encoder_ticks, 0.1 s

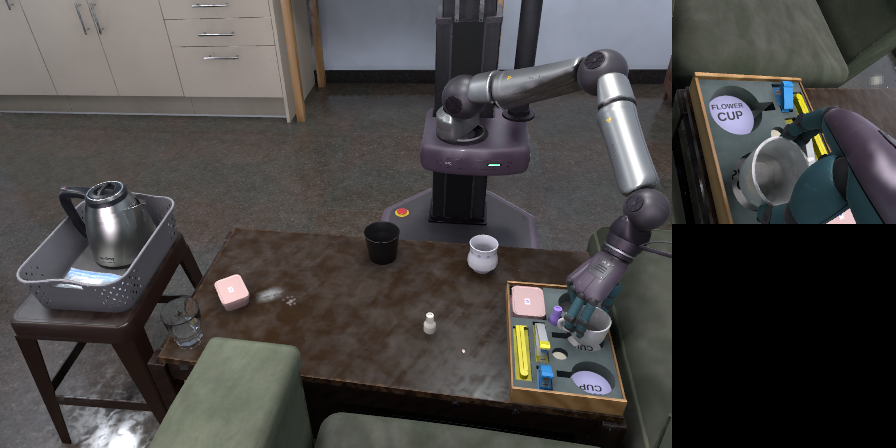R joints -62 69 -53 68 15 51 75, 622 269 83, -1 0 -100, 70 -72 -1, 63, tips 15 9 124, 24 86 126, 6 86 125, -10 43 56, -22 42 51. Torso joints 324. Base. Camera 1445 7 908, -78 -22 -59, -21 97 -9
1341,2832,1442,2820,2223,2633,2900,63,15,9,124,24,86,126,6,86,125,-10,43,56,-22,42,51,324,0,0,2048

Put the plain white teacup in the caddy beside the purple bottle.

1346,2854,1450,2817,2228,2616,2911,48,16,22,123,23,79,126,6,79,124,-11,42,56,-22,41,51,324,0,0,2048
